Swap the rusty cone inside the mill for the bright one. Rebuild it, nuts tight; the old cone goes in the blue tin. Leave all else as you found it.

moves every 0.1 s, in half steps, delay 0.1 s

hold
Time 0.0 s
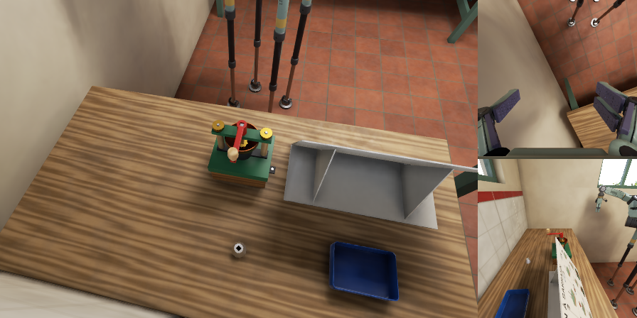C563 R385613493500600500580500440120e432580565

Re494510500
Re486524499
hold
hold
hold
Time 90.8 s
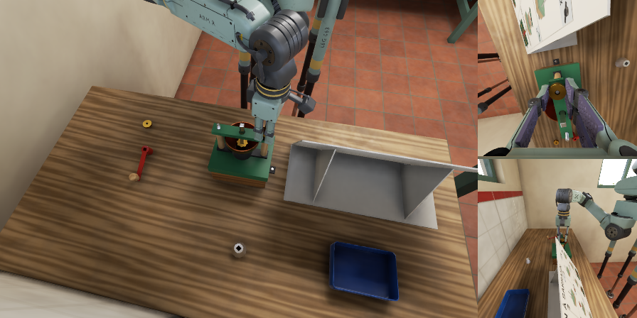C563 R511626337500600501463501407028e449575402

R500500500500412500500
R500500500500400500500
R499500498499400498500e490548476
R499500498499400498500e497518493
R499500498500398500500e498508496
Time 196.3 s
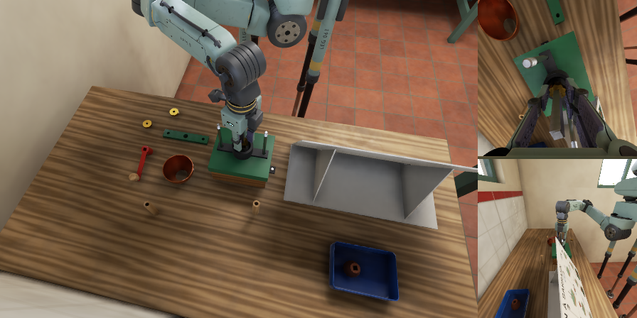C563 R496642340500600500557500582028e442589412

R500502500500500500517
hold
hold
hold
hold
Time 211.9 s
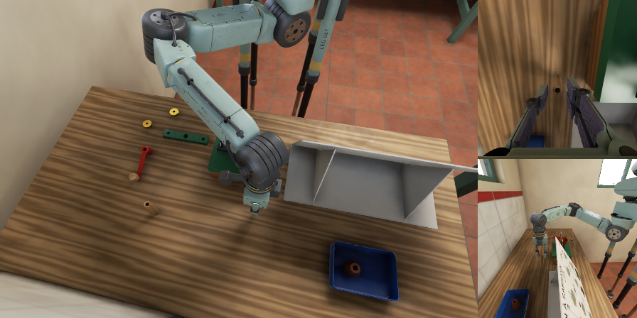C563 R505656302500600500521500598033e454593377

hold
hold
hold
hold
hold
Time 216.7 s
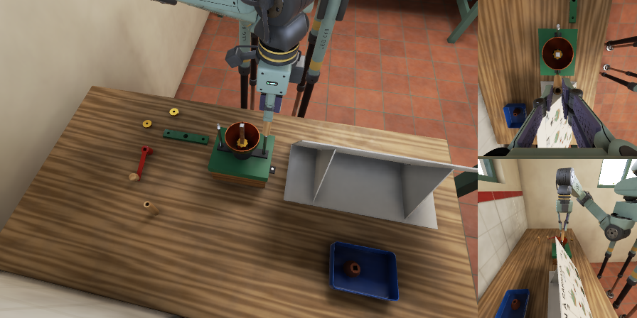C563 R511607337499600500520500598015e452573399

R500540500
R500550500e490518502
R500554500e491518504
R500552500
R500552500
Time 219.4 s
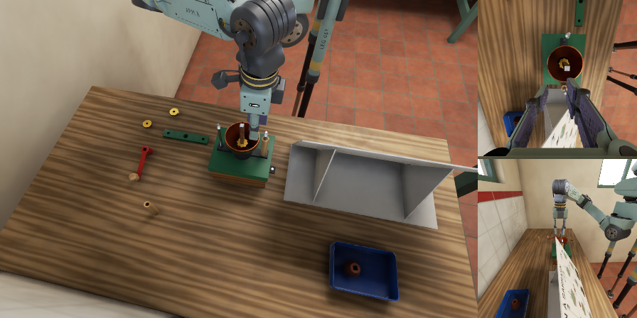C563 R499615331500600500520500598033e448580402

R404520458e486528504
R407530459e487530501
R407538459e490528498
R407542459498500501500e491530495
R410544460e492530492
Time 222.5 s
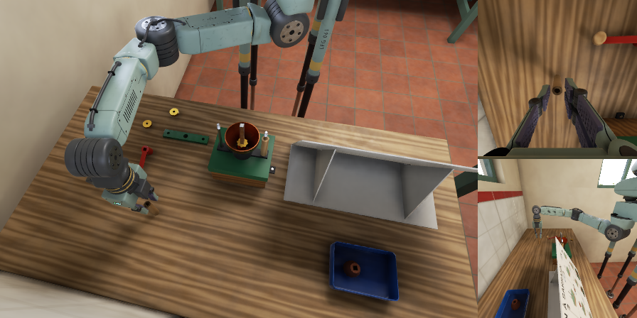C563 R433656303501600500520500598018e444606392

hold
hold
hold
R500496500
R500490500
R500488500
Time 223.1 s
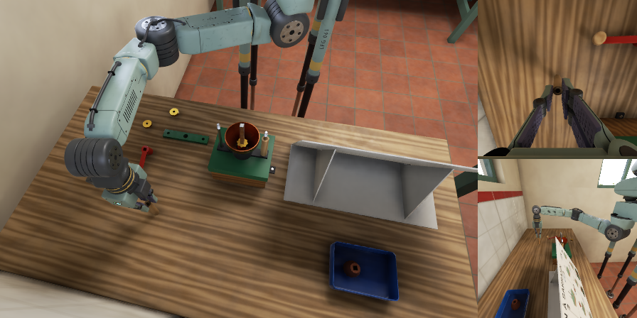C563 R433655303501600500520500598016e444606392

R500490500
R500494500
hold
hold
R503488503
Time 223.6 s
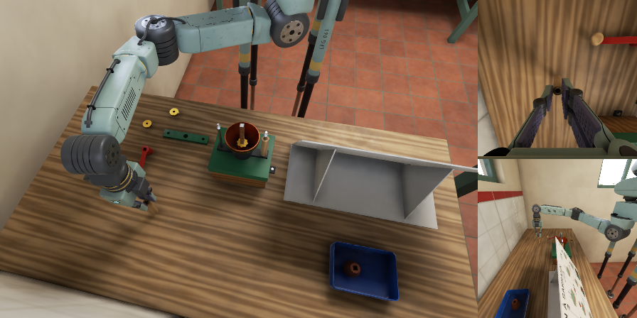C563 R433654303501600500520500598016e444605392

R512474508
R526456522e496472517
R538442534e494464528
R548434543502500499500e495464535
R554434547e498462536
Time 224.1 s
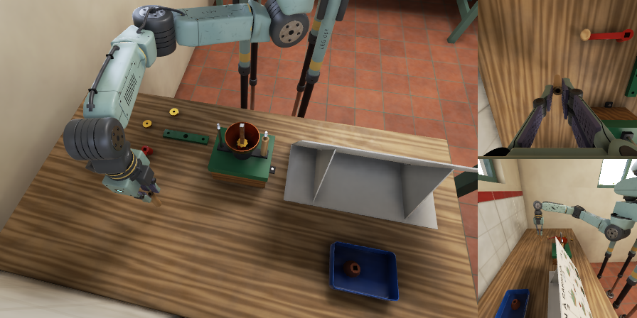C563 R440643308500600499520501598016e443598398

R557430548e503440544
R558432550e506438541
R560432551e505454539
R560434551e507462532
R560434551e509462531
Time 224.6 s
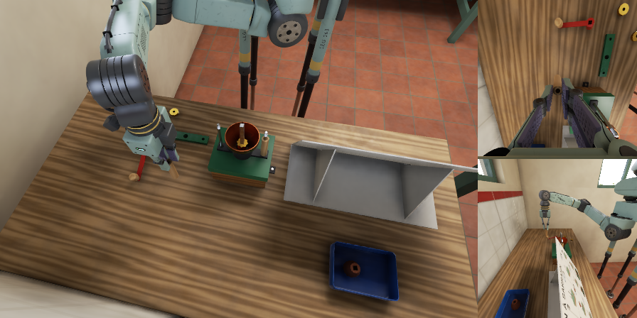C563 R456624322500600500520500598016e444585409

R560436551e510464528
R560438551e511466526
R560440551502502499500e513466525
R557446548e509478516
R550454542e505488511
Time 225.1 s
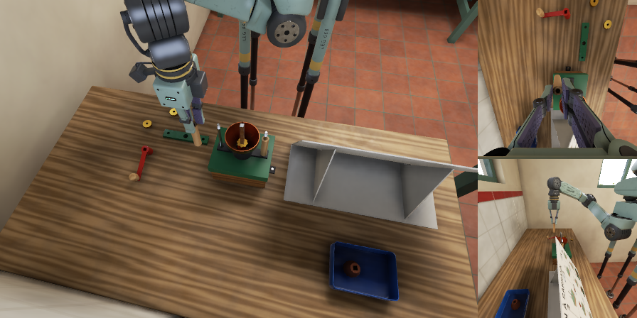C563 R474606337499600500521500598016e447576417

R541466535503500497500e503492507
R533480527e498504501
R520498516e495512498
R509512505
R503516501
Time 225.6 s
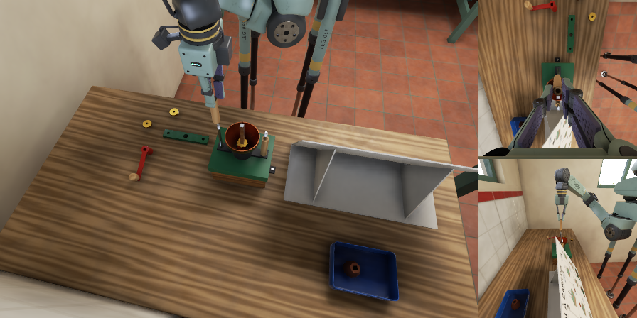C563 R481602343500600501521499598016e446577418

R500512500
R500506500
hold
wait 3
R500502500
R500504500
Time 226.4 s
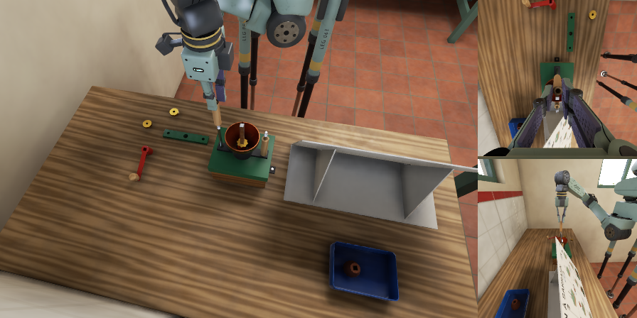C563 R481604343501600501521499598016e446578418

R500506500
R500506500
R498506501
R498508501
R500508500
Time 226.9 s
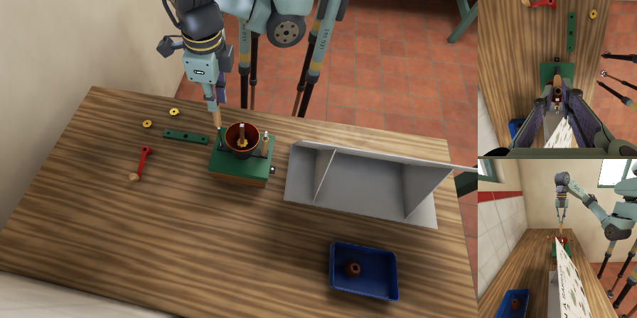C563 R481606343501600501521499598016e445579418

hold
hold
hold
R500512500
R500528500
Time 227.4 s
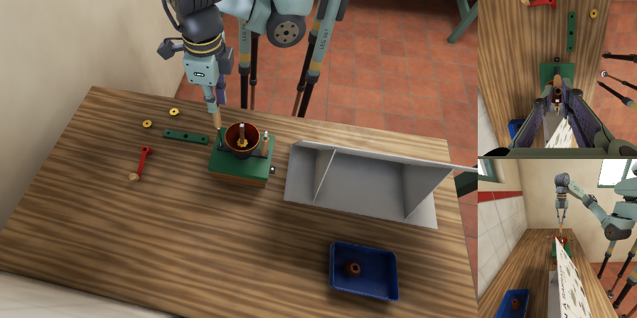C563 R481607343501600501521499598016e445580418

R500540500e492516508
R500548500e493516509
R501552502
R500552500
R500552500
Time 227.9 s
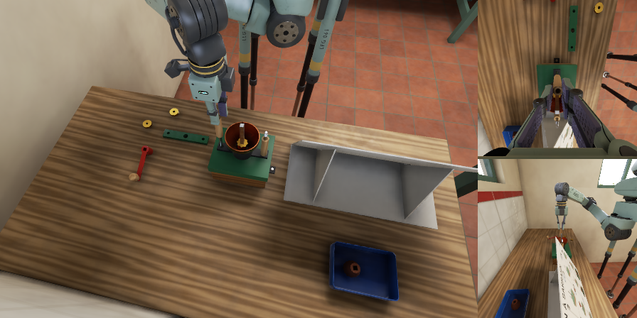C563 R481621343501600501521499598016e442586420

R500552500
R500542500e495516504
R500534500
R500522500
R500514500
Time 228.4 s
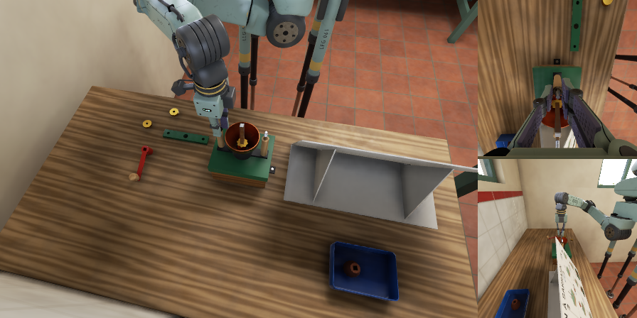C563 R481631343501600501521499598016e441591421

R500506500
R500502500500500500517
hold
hold
hold
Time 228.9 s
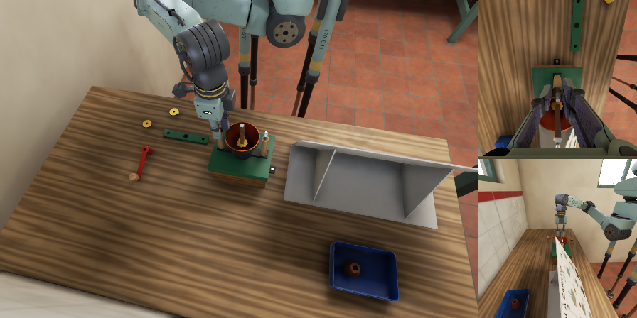C563 R481632343501600501521499598028e440591421

hold
hold
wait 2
R500484500
R498468501
R495454504e508474503
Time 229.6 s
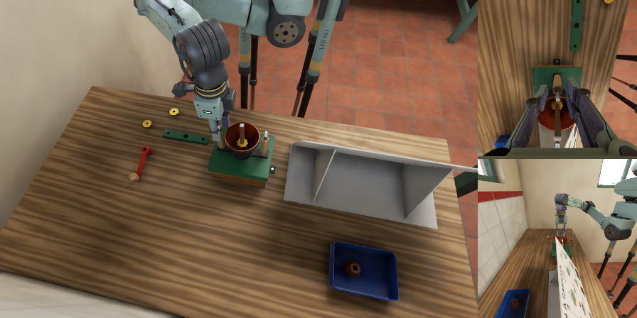C563 R481630343501600501521499598033e441590420

R490450508500500500511
R472474520e504486531
R451512533e504490561
R440544542e499512576
R436564544498500501500e495540571
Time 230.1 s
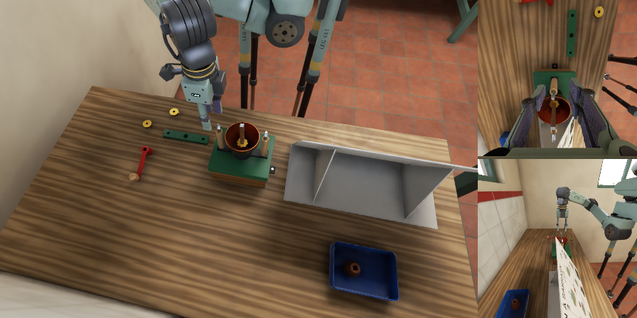C563 R473625349501600501521499598044e442587432

R436578544e500536574
R440582542e508520572
R444584543e507530564
R447586539e504544552
R453586533
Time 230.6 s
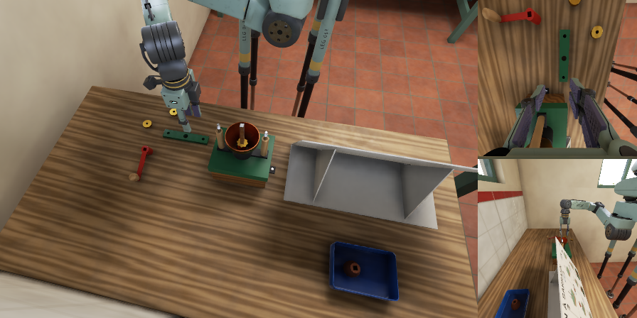C563 R457647360501600500521500598044e443598450

R461580527
R476566516499498503500
R489552509
R497534503e501510502
R498520501
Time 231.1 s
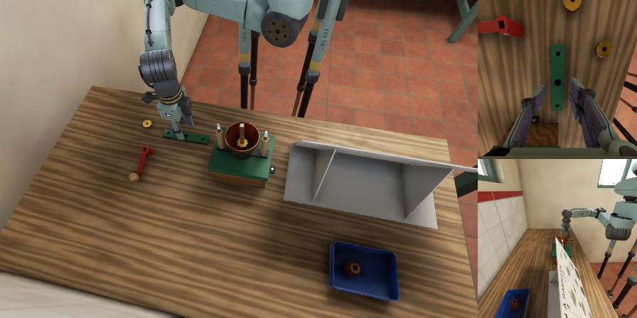C563 R449666366500600500520500598044e443608456

hold
R500502500
hold
hold
R500506500500502500500
R499514498
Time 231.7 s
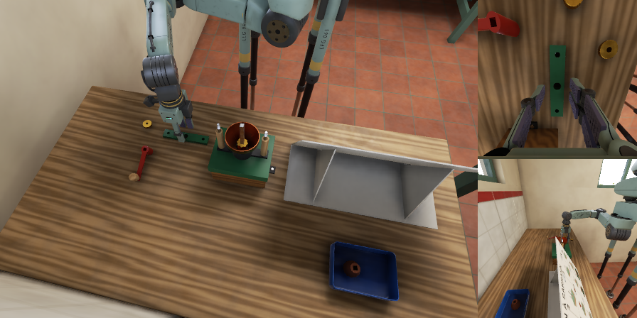C563 R449668366500600500520500598044e443608456

R499522498
R500524500
R500520500
R500512500
R500506500
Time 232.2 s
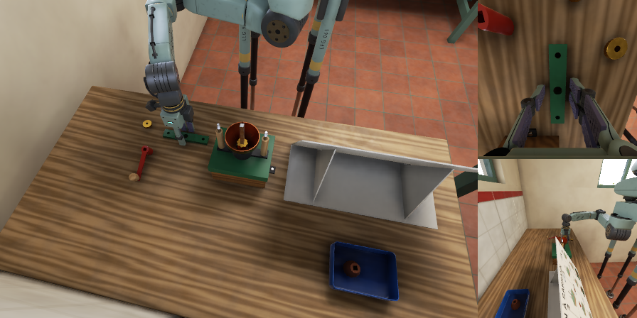C563 R449673366500600500521500598044e443611456

hold
hold
R500500500500500500477
hold
hold
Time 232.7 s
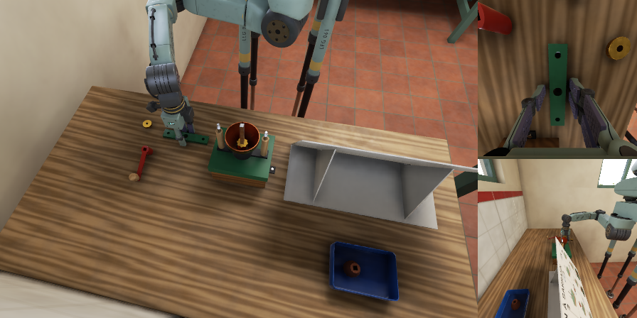C563 R449674366500600500521500598036e443611456

hold
hold
hold
R500498500
R500494500
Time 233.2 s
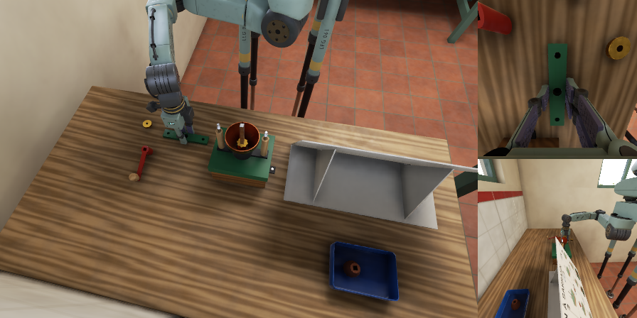C563 R449674366500600500521500598028e443611456

R500488500
R500488500
R500490500
R500494500
hold
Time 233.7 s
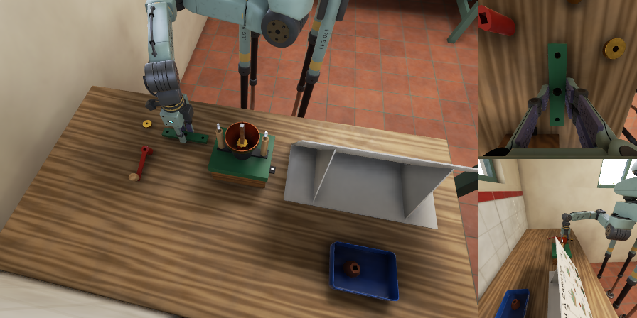C563 R449671366500600500521500598028e443610456

R500498500
hold
R500496500
R500486500
R502470499e501480497
R506442498e502464495
R511420495e503454492
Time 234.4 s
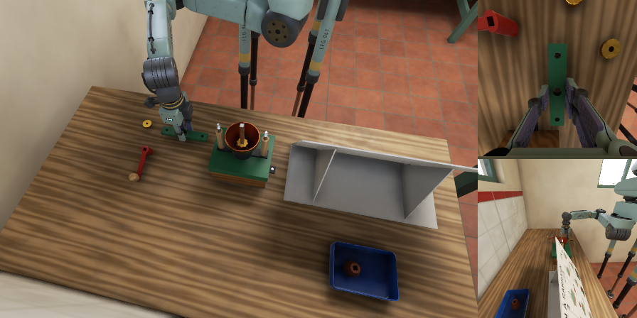C563 R449666365500600500521500598028e443606456

R518404490e502452484
R526402485e502450478
R535406481e501450471
R541408479e503446466
R548412474e504446457
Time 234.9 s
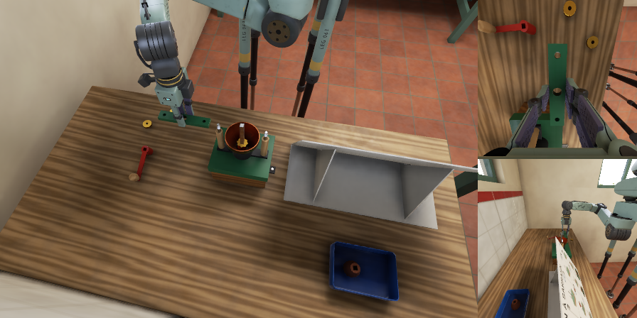C563 R456640362500600500521500598028e444592449

R554418469e505448455
R560424466e507448449
R565428464
R571436462e499476429
R574446460e497488421
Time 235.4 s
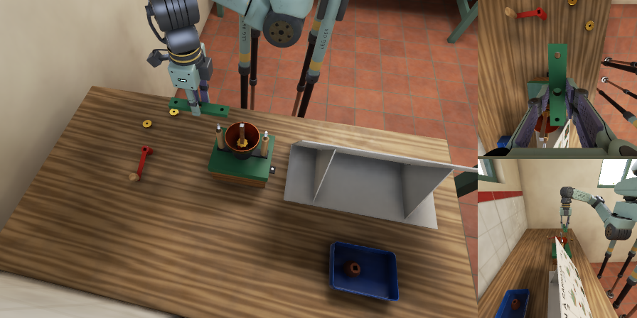C563 R473618353499600500521500598028e445579434

R579456456e501488415
R579470456e508488414
R570494460e510488431
R555518471e507494454
R532532482e501504476
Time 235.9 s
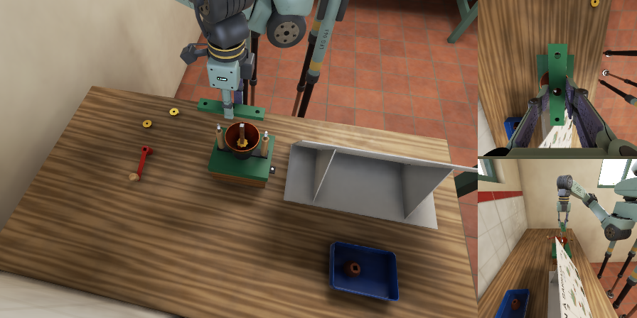C563 R493611341499600500521500598028e447576413

R510534494499500498500e494512496
R500526500
R498516501
R500508500
hold
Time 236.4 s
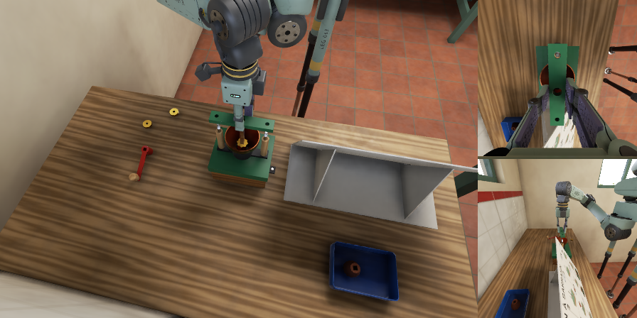C563 R496618340500600500521500598028e446578413

hold
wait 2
R501500502
R501502502
R500504500
R500506500
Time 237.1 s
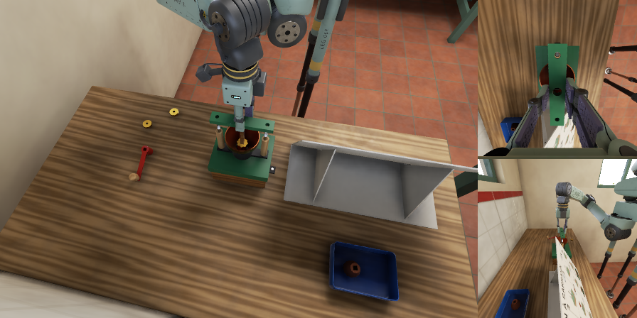C563 R496619340500600500521500598028e446578413

R500508500
R500508500
R500508500
R500510500
R500510500
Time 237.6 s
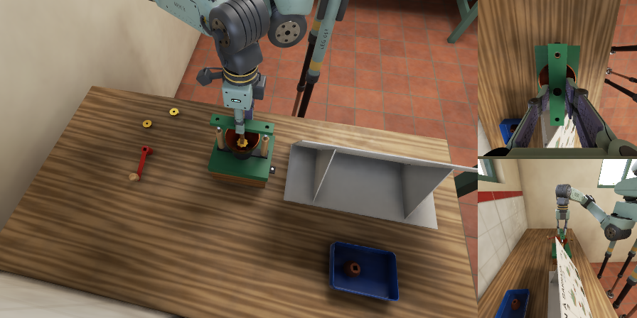C563 R496621340500600500521500598028e445580412

R500508500
R500508500
R500508500
R500506500
R500504500
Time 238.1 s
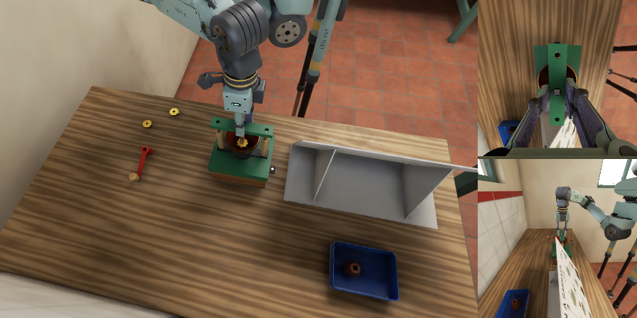C563 R496624340500600500521500598028e445581412

hold
hold
hold
R500508500e502496504
R500518500
R501522502
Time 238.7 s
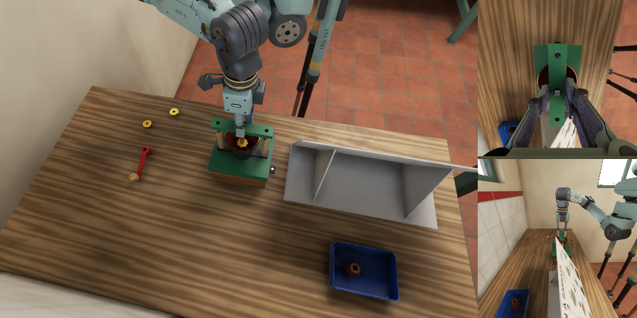C563 R496625340500600500521500598028e445581413

R500522500
R500516500
R500510500
R500506500
R500502500500500500516
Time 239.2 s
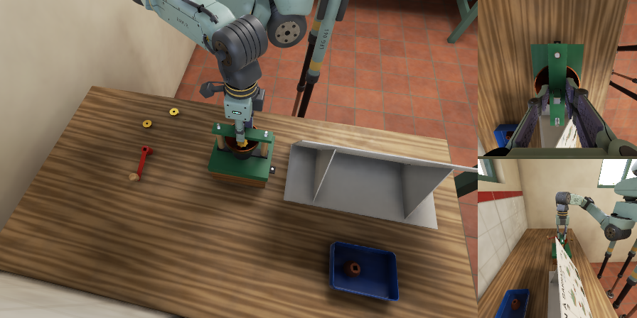C563 R496630340500600500521500598028e444583413

hold
hold
hold
hold
hold
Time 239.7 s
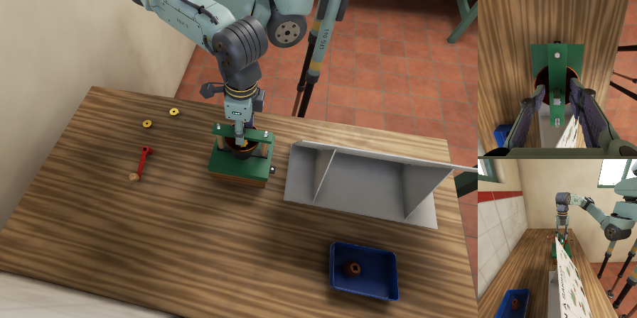C563 R496630340500600500521500598044e444583413

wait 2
R500486500
R498468501
R495448504500494500500e509478505
R489436511500486500500e508478510
R468450528500478500500e495502530
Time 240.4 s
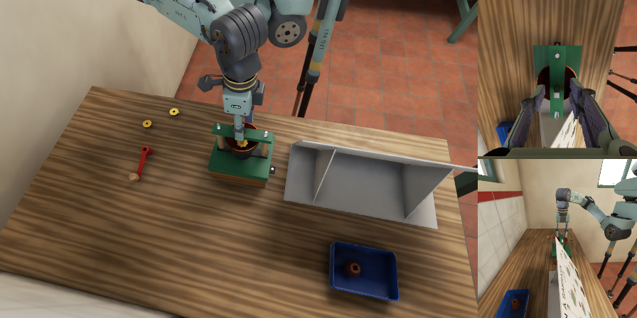C563 R495622341500600500518500598044e445580414

R444474547500472500500e485526552
R430502560500470500500e486530580
R421522565501470502500e494524600
R423536565501472502500e503516607
R425544564500472500500e513512605
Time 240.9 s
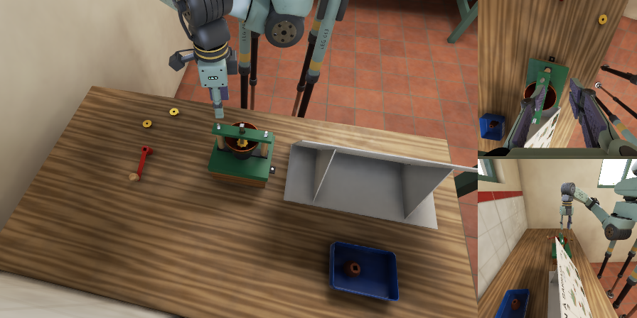C563 R478620355500600499491501600044e443586437

R427550563502472499500e511528595
R427552563501472502500e504562576
R430556560501472502500e502578568
R431558559500474500500e510576565
R432562556501474502500e515570563
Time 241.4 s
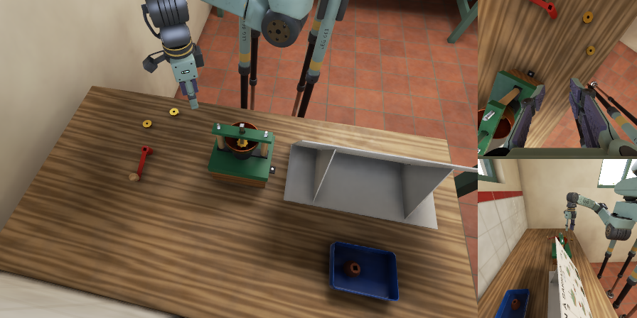C563 R458634372500600499465501594044e445603460

R436564555501474502500e520564552
R437570552503472501500e522564554
R442572548501472502500
R449572543501474502500
R462568533501476502500
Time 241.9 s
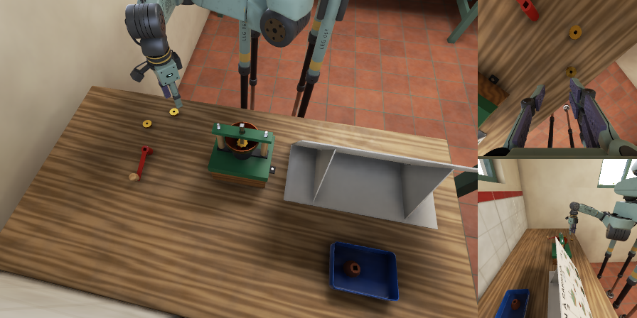C563 R441653387501600499442501582044e452621474

R475560519501480502500e516550517
R487548510501486502500e510556502
R494534502501492502500e506544498
R500520500
R500508500
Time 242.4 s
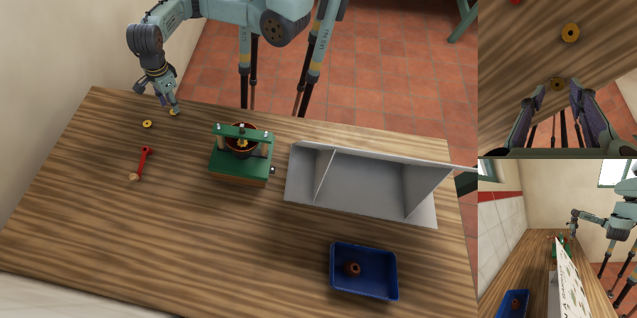C563 R437666391500600500432500573044e454632475

hold
R500500500
hold
R500500500
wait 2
R500508500e502512499
R502518499e504530494
